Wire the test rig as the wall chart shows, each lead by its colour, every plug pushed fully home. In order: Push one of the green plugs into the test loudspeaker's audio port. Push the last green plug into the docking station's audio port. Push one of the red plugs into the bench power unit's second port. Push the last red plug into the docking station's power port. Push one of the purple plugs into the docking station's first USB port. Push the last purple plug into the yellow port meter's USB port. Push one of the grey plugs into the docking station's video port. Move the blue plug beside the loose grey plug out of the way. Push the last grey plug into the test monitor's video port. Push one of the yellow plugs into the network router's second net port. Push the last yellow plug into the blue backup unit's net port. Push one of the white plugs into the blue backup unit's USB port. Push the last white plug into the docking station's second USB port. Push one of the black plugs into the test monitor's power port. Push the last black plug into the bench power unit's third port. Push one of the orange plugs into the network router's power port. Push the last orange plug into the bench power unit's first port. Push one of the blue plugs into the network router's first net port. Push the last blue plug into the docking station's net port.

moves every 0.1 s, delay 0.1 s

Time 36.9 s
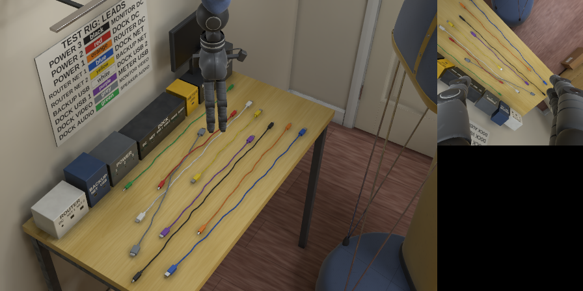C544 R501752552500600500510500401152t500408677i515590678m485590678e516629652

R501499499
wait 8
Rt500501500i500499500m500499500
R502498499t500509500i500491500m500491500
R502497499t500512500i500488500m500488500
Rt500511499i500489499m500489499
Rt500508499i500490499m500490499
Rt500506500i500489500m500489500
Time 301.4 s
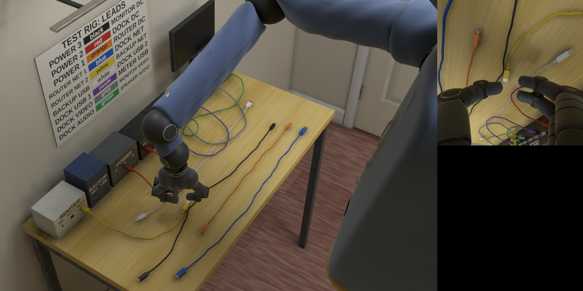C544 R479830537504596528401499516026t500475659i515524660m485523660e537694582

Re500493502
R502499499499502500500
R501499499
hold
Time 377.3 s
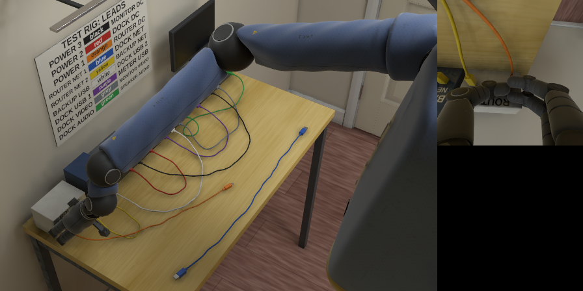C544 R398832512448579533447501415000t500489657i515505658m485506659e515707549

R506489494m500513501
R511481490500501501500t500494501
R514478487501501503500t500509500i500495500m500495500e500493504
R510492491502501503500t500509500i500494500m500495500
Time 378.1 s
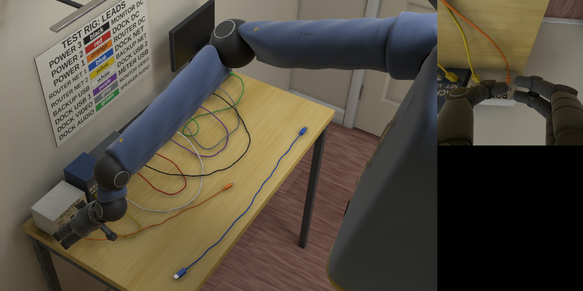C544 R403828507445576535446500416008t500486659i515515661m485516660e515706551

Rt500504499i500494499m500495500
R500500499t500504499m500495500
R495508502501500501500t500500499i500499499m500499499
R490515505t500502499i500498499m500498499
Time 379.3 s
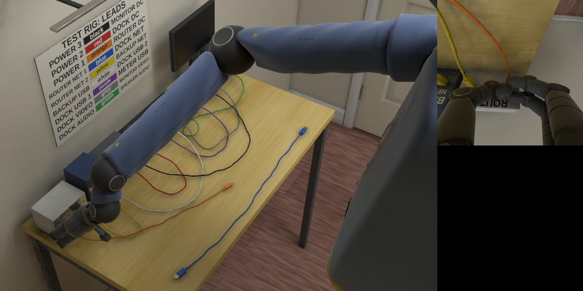C544 R398833511445575536446500416000t500493656i515506658m485507659e514709548

Re497498496
R494500506
hold
hold
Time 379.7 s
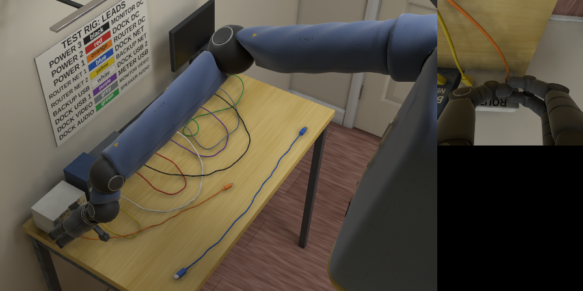C544 R398833510445576536446500416000t500493655i515505657m485507659e514708547

R499499502t500504499i500497500m500497498
R504497497t500506498i500496499m500495497
R507493495t500500499i500501500m500500498
R511488494500502500500t500489503i500511501m500510501
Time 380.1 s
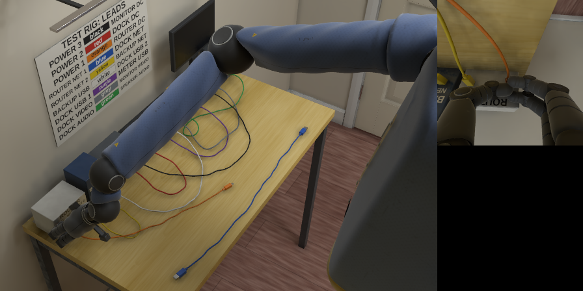C544 R398833510445575536445500416000t500494656i515505658m485506658e514708548

R518485497499508499500t500484503i500511501m500516502e503504503
R527486502498514497500t500484503i500516502m500515502e505512500
R533488508497518496500e508519500
R538491513497519496500t500496500e510521502
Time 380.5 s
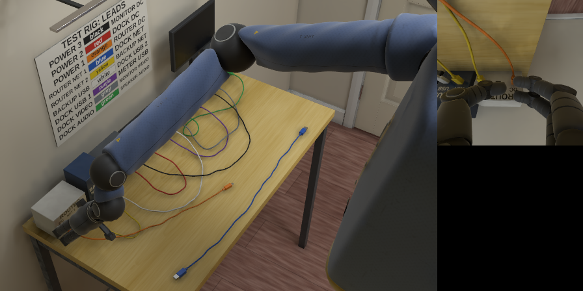C544 R406827510450577540437499423016t500480659i515516660m485519660e516709550

R539494516497519496500e510520502
R540495516497519496500e507514500
R540496517497519496500e499497500
R540497516497519496500e491479501
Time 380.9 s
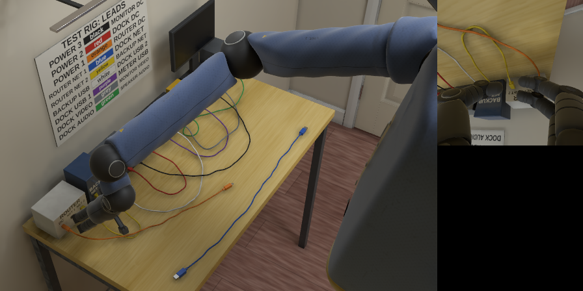C544 R423824517466582546418498443025t500476659i515523660m485523660e522716554

R539497517497520496500e488468503
R539497518496520496500e490465506
R540497519496519497500e494465510
R540498519496519497500e496465511
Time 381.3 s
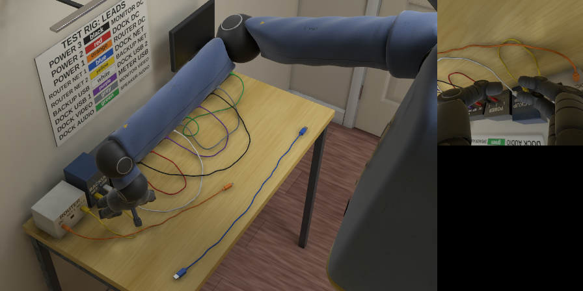C544 R441824524482585549405498467025t500476659i515523660m485523660e519704557

R540498520495519497500e498464512
R540498520495519497500e500463513
R540499520495519498500e503465514
R540499519494519498500e508469518
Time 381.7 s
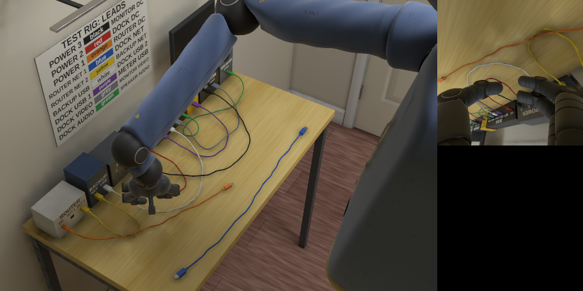C544 R459823533496589546400498494025t500476659i515523660m485523660e519688564

R541499520494519499500e514479522
R541500520495519499500e523491529
R540501520495519500500e530502533
R540502520495519500500e535507535
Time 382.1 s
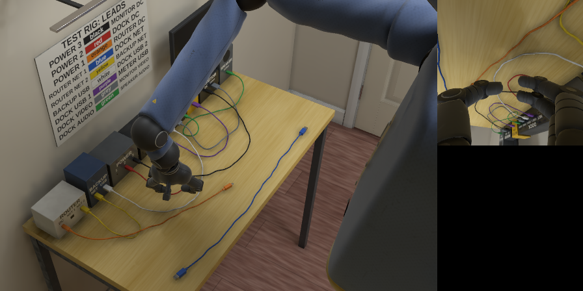C544 R477824542507592538403498522025t500476659i515523660m485523660e525678573

R540503520495518501500e537505535
R539504519495518501500
R539506517495518501500
R537507516496517502500
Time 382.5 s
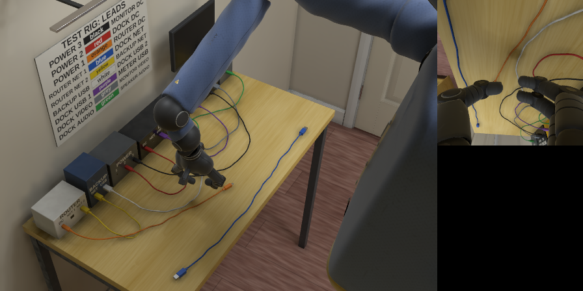C544 R495826550515595528413499549025t500476659i515523660m485523660e541680589

R528507512497514502500e537514523
R517505507498511502500e532520517
R511504504498509501500e535530515
R510505503498509501500e543546513
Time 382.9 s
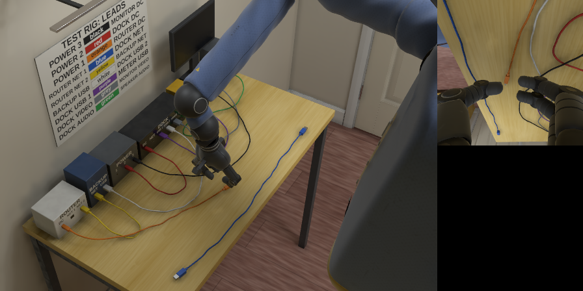C544 R507829556517597520425499567025t500476659i515523660m485523660e558686599

R509505504499508502500e546554509
R509505504499507502500e540548504
R506503503499505501500e525530501
R502501501e510513500
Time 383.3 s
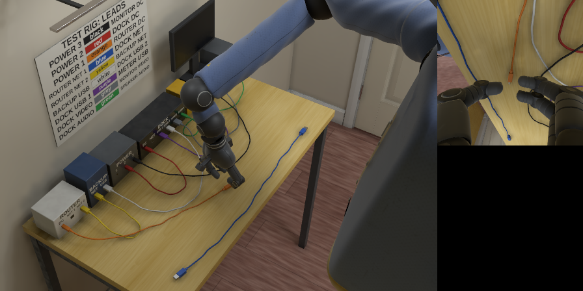C544 R511832558517597515434500575025t500476659i515523660m485523660e576706603

hold
hold
hold
hold
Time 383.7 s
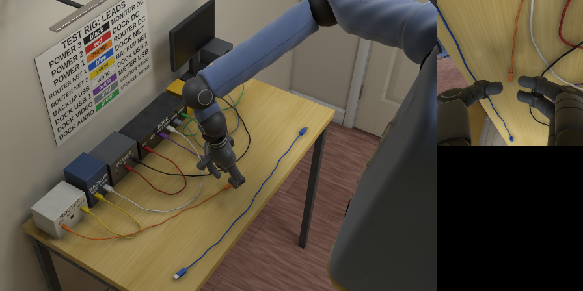C544 R511832559517598514436500577025t500476659i515523660m485523660e578709603

hold
R501498498
hold
hold
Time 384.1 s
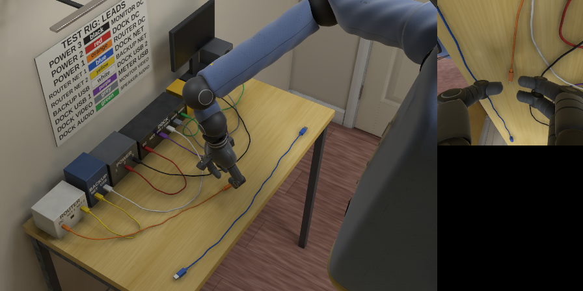C544 R512832559517598514436500577025t500476659i515523660m485523660e578709603

R500501499
R499513498501502500500
R498524498501503500500e494510493
R499523498500502500500e491501495
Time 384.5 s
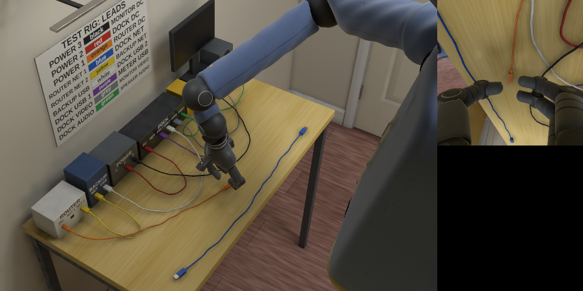C544 R511835558517597515437500577025t500476659i515523660m485523660e578711602

R500516499e489492498
R500510499e492492500
R500505499e495495500
Re499498500
